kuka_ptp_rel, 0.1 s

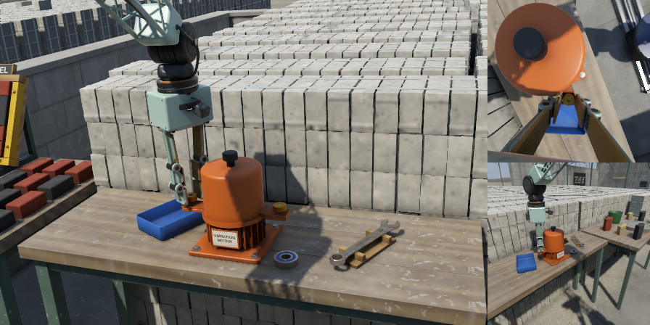R joints -3 57 67 0 55 -56, 1015 47 922, 0 0 -100, -85 52 0, 35. Torso joints 149. Camera -12 -505 1402, 87 35 -34, 35 -93 -7

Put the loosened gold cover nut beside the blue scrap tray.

PTP_REL {A1 -0.06, A2 -0.04, A3 0.15, A4 -0.10, A5 -0.13, A6 8.92}
